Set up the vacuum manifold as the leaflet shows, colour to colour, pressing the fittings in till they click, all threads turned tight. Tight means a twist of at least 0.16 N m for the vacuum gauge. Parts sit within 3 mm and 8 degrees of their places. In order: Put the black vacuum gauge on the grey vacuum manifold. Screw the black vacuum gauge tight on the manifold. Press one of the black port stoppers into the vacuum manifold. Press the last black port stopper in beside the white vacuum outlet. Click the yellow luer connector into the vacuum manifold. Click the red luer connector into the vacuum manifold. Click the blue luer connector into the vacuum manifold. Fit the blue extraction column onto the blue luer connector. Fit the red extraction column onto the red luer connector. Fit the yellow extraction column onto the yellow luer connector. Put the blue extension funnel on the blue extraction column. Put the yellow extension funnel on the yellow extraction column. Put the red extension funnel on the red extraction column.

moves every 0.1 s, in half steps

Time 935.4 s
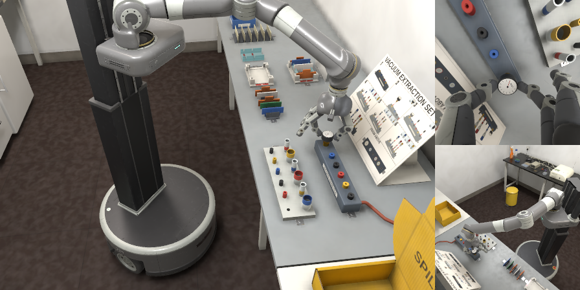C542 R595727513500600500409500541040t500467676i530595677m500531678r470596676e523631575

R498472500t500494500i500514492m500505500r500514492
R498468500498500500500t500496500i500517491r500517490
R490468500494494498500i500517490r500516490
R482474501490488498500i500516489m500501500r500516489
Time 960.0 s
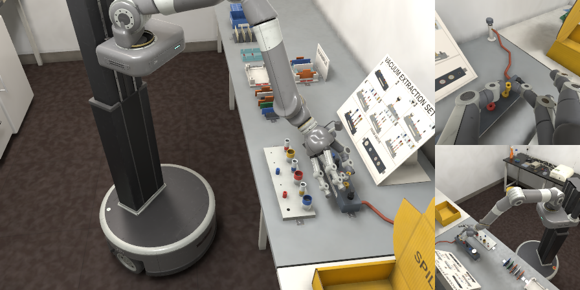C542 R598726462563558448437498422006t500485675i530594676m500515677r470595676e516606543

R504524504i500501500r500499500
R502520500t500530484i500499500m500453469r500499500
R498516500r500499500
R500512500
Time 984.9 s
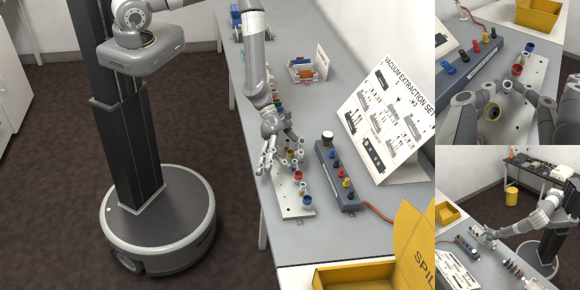C542 R561736488542558430415498448021t500477676i530621660m500521678r470625657e518617595

Rt500505500m500494500
R500500500t500505500m500494500
R500498500t500501500m500498499
R500490500t500507497i500502499m500488495r500496503
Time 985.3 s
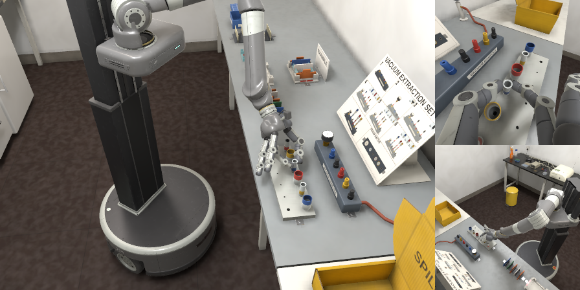C542 R561735488542558430415498448015t500480676i530621660m500518679r470625657e518617595

R502476500500498500500t500514494i500498502m500477489r500493506
R512458502500496500500t500519491i500494505m500471485r500493506
R526442507500492500500t500518492i500492506m500472486r500492506e488450498
R548434513500486500500i500492506m500472486r500492506e484442494
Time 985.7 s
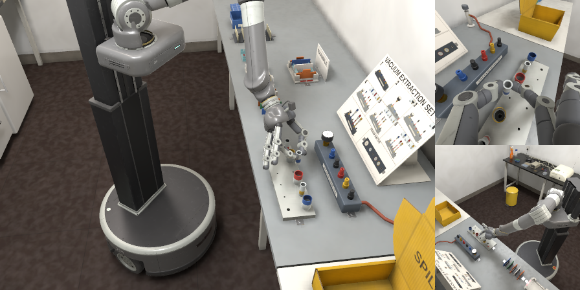C542 R565725489545558432418498443011t500482675i530615665m500516678r470616664e516608594

R567434518500480500500i500492505m500471486r500492506e484438484
R581440520500474500500i500492505r500492505e487444472
R587450521500472500500i500492505r500492505e489452466
R587462523500474500500i500492505r500492505e493464464
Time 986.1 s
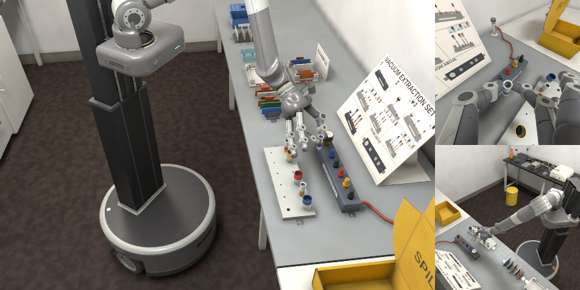C542 R583713494557558442430497429011t500482675i530606671m500516678r470607670e513597589

R581474520500476498500i500492505r500492505e499476460
R556492516502482498500r500492505e503492466
R528506507502488500500
R512510504
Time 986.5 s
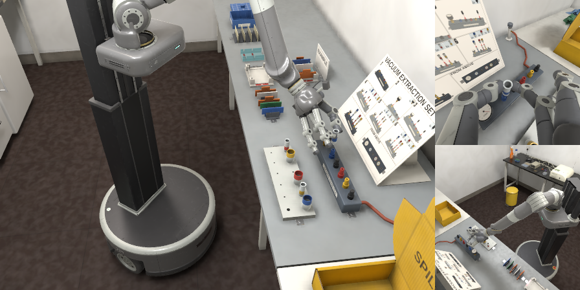C542 R594711497563558449438498421011t500482675i530600675m500516678r470599675e514594583

R506504502
hold
hold
hold
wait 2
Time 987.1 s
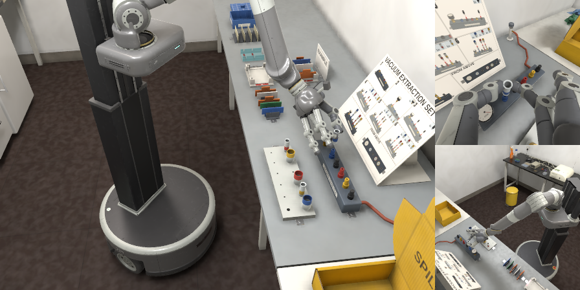C542 R595712497564558449439498421011t500482675i530599675m500516678r470598676e514595582

R502512498t500525488i500501499m500459477r500501499
R502522498t500530484m500453469
R502524498t500531484i500500499m500452469r500500499
R500520500i500498501r500498500
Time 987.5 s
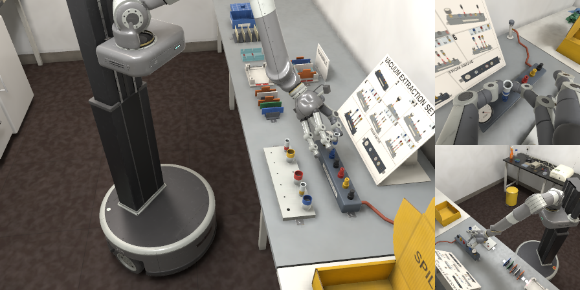C542 R595716497563558449439498421010t500482675i530600674m500515677r470598675e515598582

R500514500i500496501r500497501
R500514500i500495502r500497501
R500516502
R498516502
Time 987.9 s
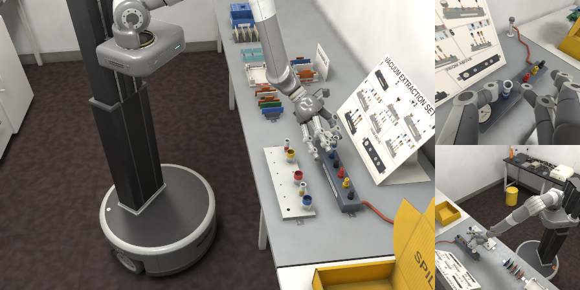C542 R595719497563558449439498421010t500482675i530595676m500516678r470595676e516601582

R498516502
R498520502500500500500
R498526500
R498532500
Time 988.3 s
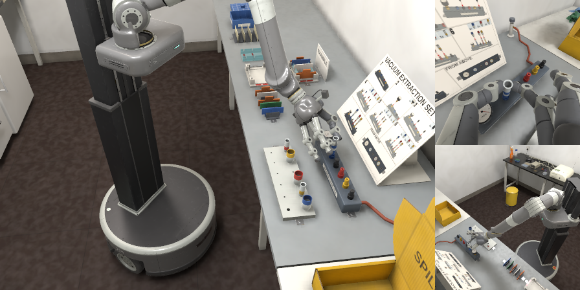C542 R595720497564557449439498421010t500483674i530595676m500516677r470594676e517603582

R498530502
R498530502
hold
hold
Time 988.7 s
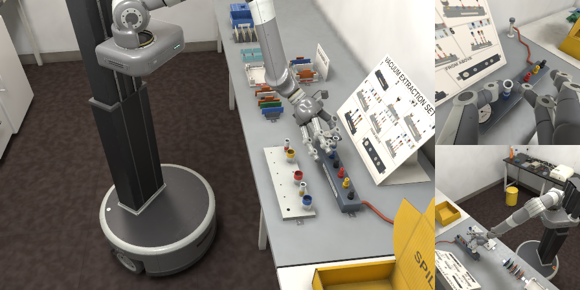C542 R595721498565556449439498421010t500483674i530595676m500516677r470594676e517603582

R498516500
R498504500e498496502
R500500498
R498496500
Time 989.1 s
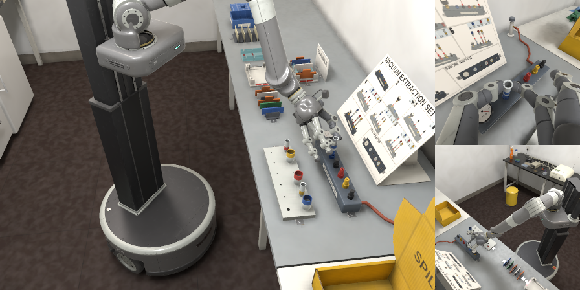C542 R595720498564558449439498421010t500483674i530595676m500516677r470594676e517602583

R498496500
R500496500
R500496500
hold
Rt500524489m500462479
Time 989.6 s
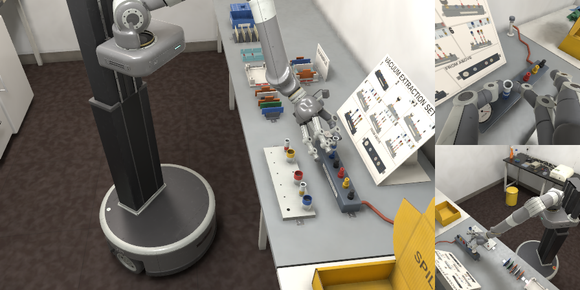C542 R595720498563558449439498421010t500483674i530595676m500516678r470594676e517602583

R500498500t500508497m500486495
R500502500t500499500m500501500
Rt500498500m500502500
Rt500497500m500502500
Rt500496500m500503500
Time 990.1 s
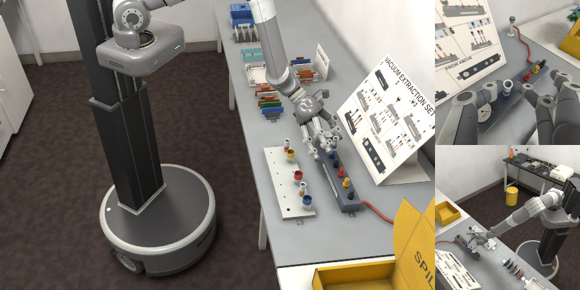C542 R595720498564558449439498421016t500480675i530595676m500519678r470594676e517602582

R498500500t500492500i500514493m500507499r500514493
R498492500t500493501i500520489r500520489
R498480500t500496501i500522486m500504500
R492472504i500516489r500516489
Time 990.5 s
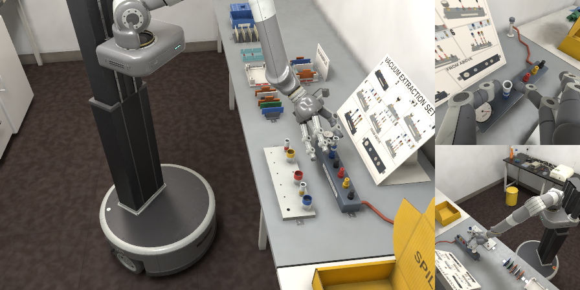C542 R595718498564558449439498421028t500473675i530612667m500525678r470611667e516600582

R480468509i500512491r500512491
R453480523i500508494r500510492
R429494534e483474530
R417508537e485484534
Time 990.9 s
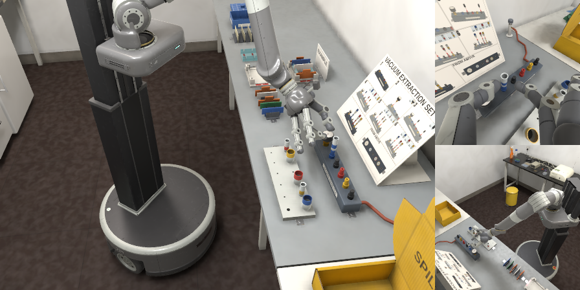C542 R585714502564558449439498421028t500473676i530624658m500525678r470623658e512593586

R413518537i500501499e489494530
R415528537r500501499e495504528
R421534536e501516526
R429544532500498500500e507530524
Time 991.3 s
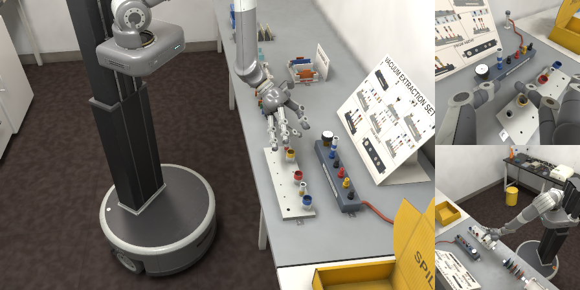C542 R566719510564558449439498421028t500473676i530624658m500525678r470624657e511593592

R443548526
R466540515
R484528506
R494516502
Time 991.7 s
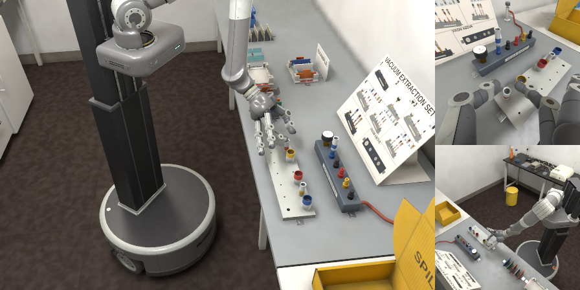C542 R558727514564558450440498420028t500473676i530623658m500525678r470625657e513600595

hold
hold
hold
hold
R500514500
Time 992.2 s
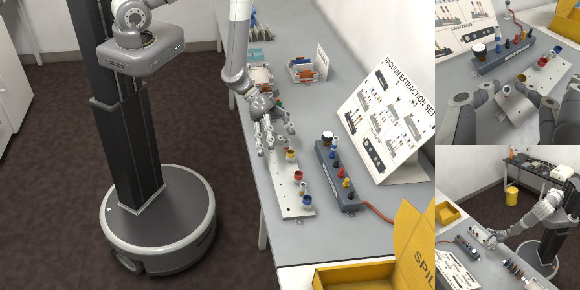C542 R558728514564558450440498420028t500473676i530623658m500525678r470625657e513601595

R500526500
R500530500
R500528500t500504500m500496500
R498520500t500505500m500495500
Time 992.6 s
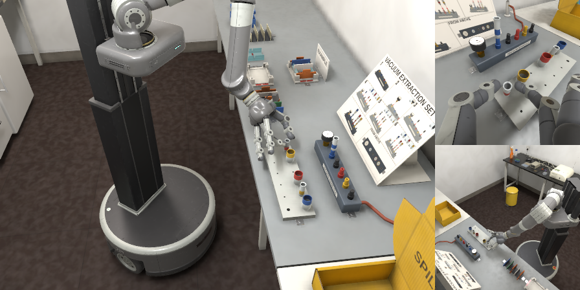C542 R558734515564558450440498420027t500474676i530623658m500524678r470625657e516606594

R500510500t500505500m500495500
R500504500t500505500m500495500e500508510
Rt500505500m500495500e500506510
Rt500505500m500495500
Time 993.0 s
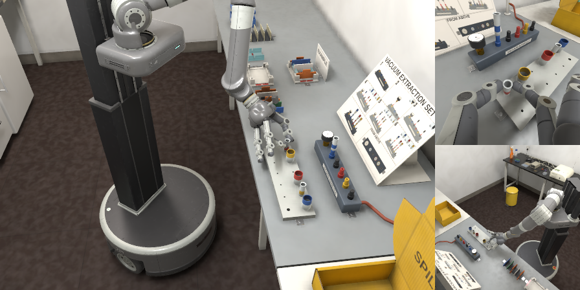C542 R558736515564558450440498420016t500479676i530623658m500519678r470625657e516609595

R500498500t500502500m500498500
R500490500t500506498i500499500m500489496r500497502
R500478498t500513494i500496503m500478490r500494505
R508464490500502500500t500518491i500493506m500471485r500493506
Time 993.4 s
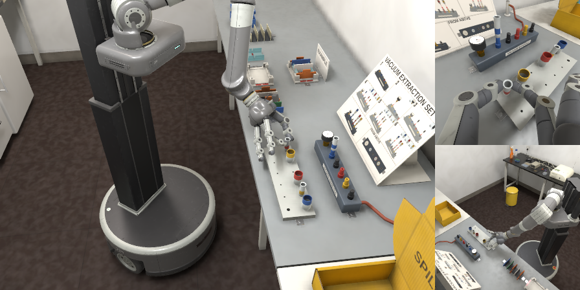C542 R558734514564558450440498420012t500481676i530620662m500517678r470622659e515606595

R521452479t500518492i500493505r500492506
R537448461500504500500t500518492i500494504m500471486r500492506
R552448446500504502500i500495504r500492506e491460470
R562452438500504502500i500492505r500492505
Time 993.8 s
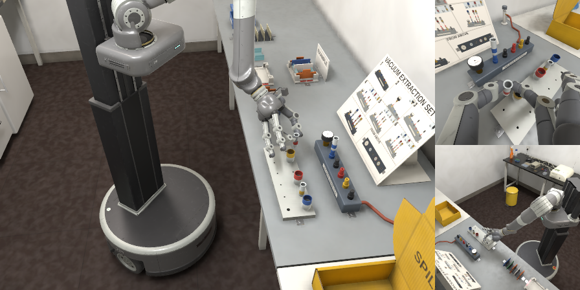C542 R566723507563558448438498422011t500482675i530611668m500516678r470613666e513597590

R564456434500506500500i500492505r500492505
R566464432500506500500i500495503r500492505
R566468432500506500500i500495503r500492505e507500460
R566472432500506500500i500496502r500492504e509508462
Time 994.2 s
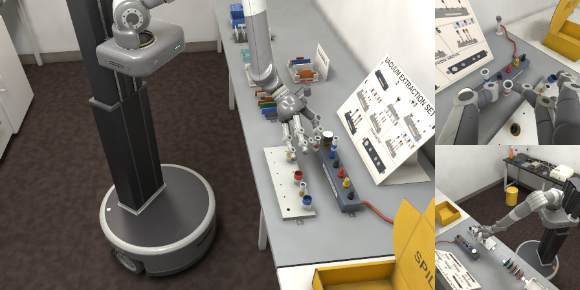C542 R580714491560558445434498425011t500482675i530604672m500516678r470604672e514593581

R566476432500504500500r500491504e511514458
R562482434500504498500e511518458
R556490442500504498500i500497501r500496502
R539502461500504500500
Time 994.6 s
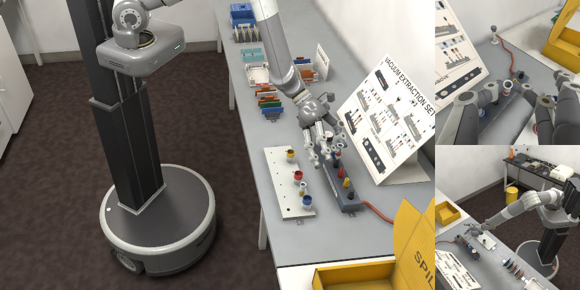C542 R593711478559558444432498427011t500482675i530600674m500516678r470596675e516597571

R521510481
R506508494i500496501
R502504498
hold
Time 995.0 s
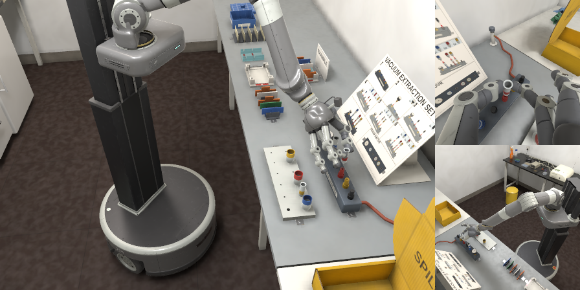C542 R597712474558558443431498428011t500482675i530595676m500516678r470595676e517600569

hold
hold
hold
hold
R502510500t500526487i500502500m500460476r500501500
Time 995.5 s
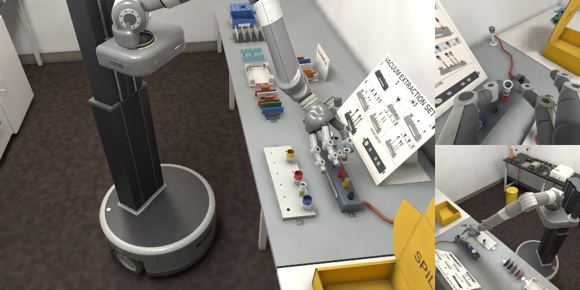C542 R597712474558558443431498428011t500482675i530594676m500516678r470595676e517600569

R504520500t500531484i500501500m500453470
R502524500t500531483m500452469
R500520500r500499500
R498516500i500499500
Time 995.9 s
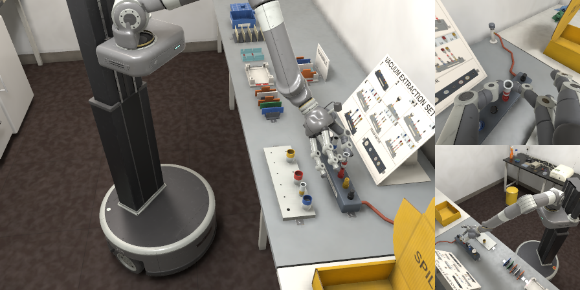C542 R598717474558558443431498428010t500483675i530595676m500516677r470595676e519604569

R498514502
R500514502
R502516502
R502516502
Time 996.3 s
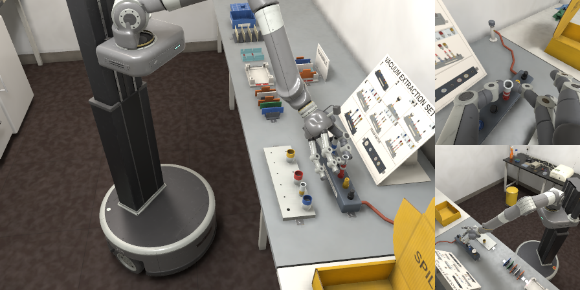C542 R598720474558558443431498428010t500483674i530595676m500516677r470594676e520607569

R500518502
R498526502
R498530502
R498530502
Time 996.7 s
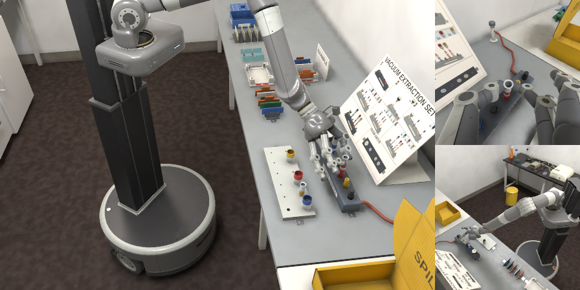C542 R598721474559557442431498428009t500484674i530595676m500517677r470595676e520609569

hold
hold
R498516502
R498506502
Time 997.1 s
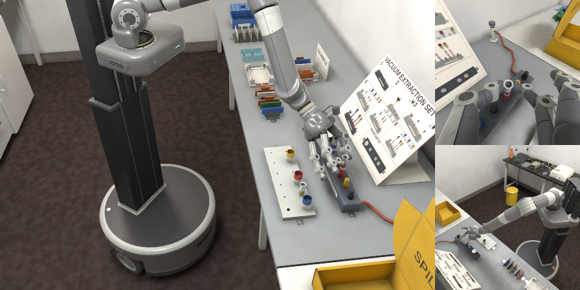C542 R598720475558557442431498428009t500484674i530595676m500517677r470595676e520608570

R500500500
R498496500
R500496500
R500496500
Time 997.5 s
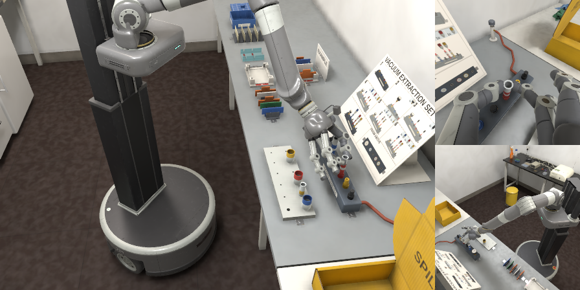C542 R598720474558558443431498428010t500484674i530595676m500516678r470595676e520607569

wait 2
R500498500t500524489m500462479
R500500500t500508497m500486495
Rt500499500m500501500
Rt500498500m500502500
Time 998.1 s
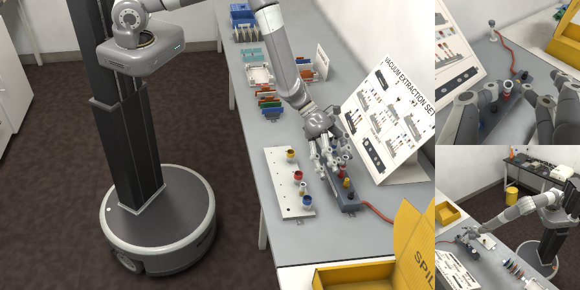C542 R598720475558558443431498428014t500481675i530595676m500519678r470595676e520607569

R500502500t500497500m500503500
R500500500t500496499m500503499
R498492500t500492500i500514493m500506500r500514493
R498482500t500494501i500520489r500517491e496488510
R494468498500502500500t500495501r500521488e494480510
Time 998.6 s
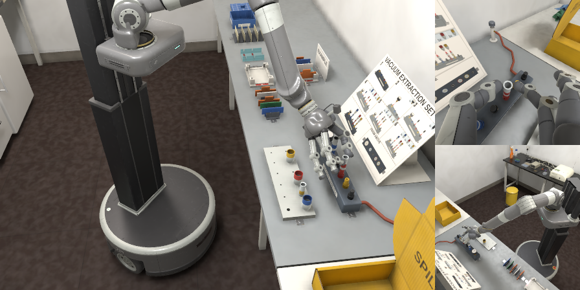C542 R598718474558558443431498428025t500476675i530605671m500524678r470604671e519606569

R486460496500504500500i500515489m500501500r500518488
R457468483498510500500i500512491r500513490
R431482472498514498500i500510492r500508493
R417500469498518498500
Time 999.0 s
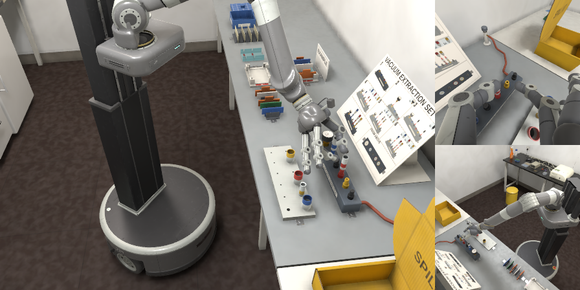C542 R591712472555558439427498432028t500474675i530620660m500525678r470621660e517599571

R415516465498520500500
R419532470498520500500r500502499e512534516
R423542470498518498500i500501499e514542512
R437552476498514500500
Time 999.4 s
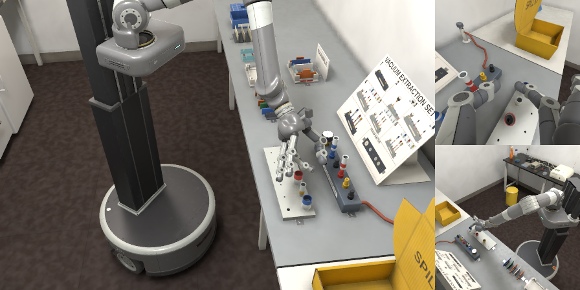C542 R573716465546556432418498443028t500473675i530624657m500525678r470625657e519604573

R451558480498512500500
R472548489
R488532496
R498516500500502500500
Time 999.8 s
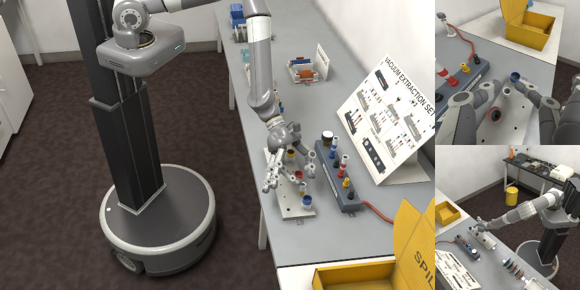C542 R563728461542555428414498448028t500473675i530625657m500525678r470625657e521613572

R500506500
hold
hold
hold
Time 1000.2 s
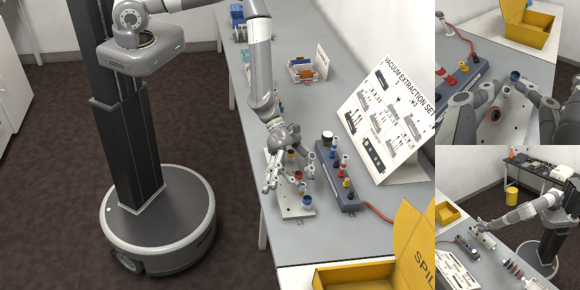C542 R563728461541555428414498449028t500473675i530625657m500525678r470625657e521614573

R500512502
R500526502
R500530500
R498526500t500503500m500496500
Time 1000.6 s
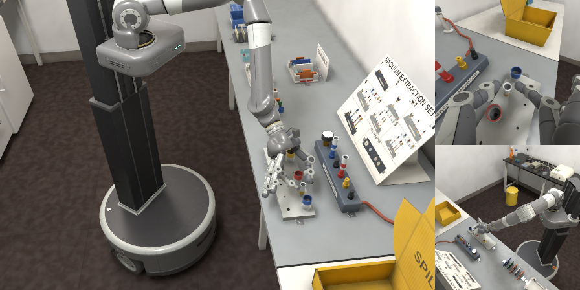C542 R563733461541555428414498449028t500474675i530625657m500525678r470625657e522618573

R500518500t500504500m500495500
R500512500m500495500e502514504
R500506500t500504500m500495500e502510504
Rt500504500m500495500
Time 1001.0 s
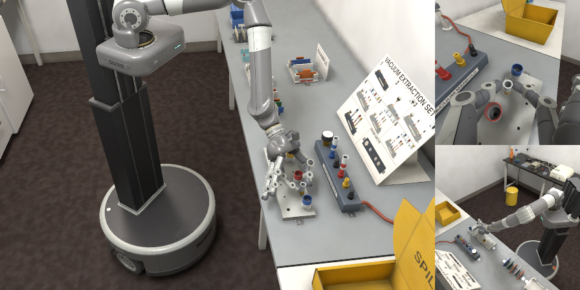C542 R563736461541555428414498449018t500478675i530625657m500519678r470625657e523621573

Rm500495500
R500498500t500504501m500495500
R500488500t500503499i500499501m500494497r500499501
R502476500t500510496i500495504m500483492r500495504
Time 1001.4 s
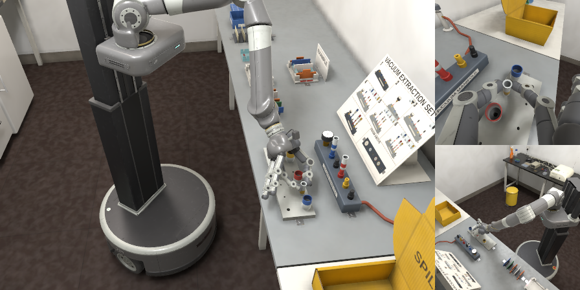C542 R564734461541555428414498449014t500479676i530624657m500517678r470624657e522620573

R512458500t500516493i500493506m500474487r500493506
R526442501t500517492i500492506m500473487r500493506
R550436504t500518492i500492506m500472487r500492506
R572436504500502500500t500517493i500492506r500492506
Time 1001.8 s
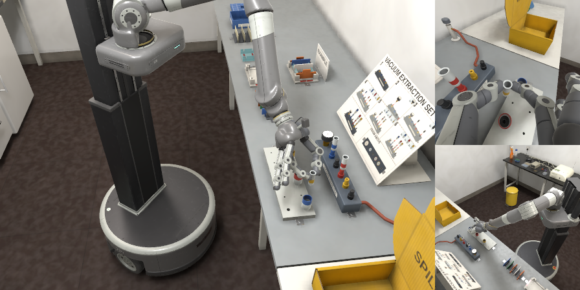C542 R570723462542555428414498449011t500481675i530616663m500516677r470617663e521612575

R586440505500504500500i500492505r500492506
R592448505500504500500i500492505r500492505
R592460505500504500500i500492505r500492505
R586474505i500492504r500493504
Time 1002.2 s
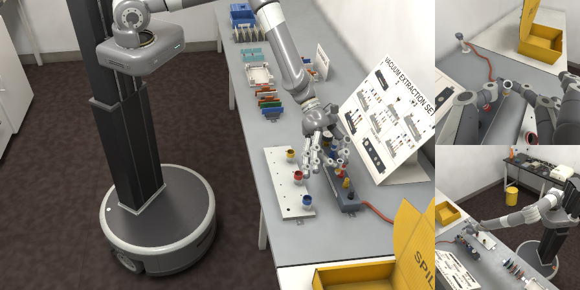C542 R589712462539556427413498452011t500481675i530607669m500516678r470607670e521615581

R560492504i500493504r500492504
R530508501i500493504r500493504
R512510500
Ri500495503r500495502
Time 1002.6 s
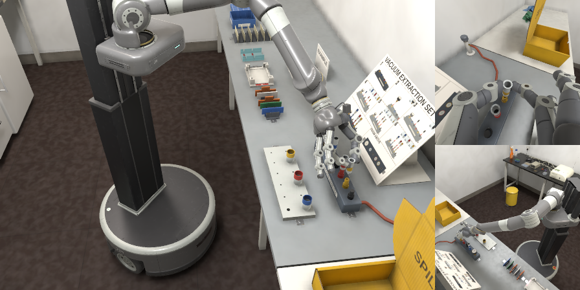C542 R598712463539556427412498452011t500481675i530599674m500516678r470599674e522623583

Ri500495502r500497501
R500500500
Ri500498501r500498501
R500500500500502500500
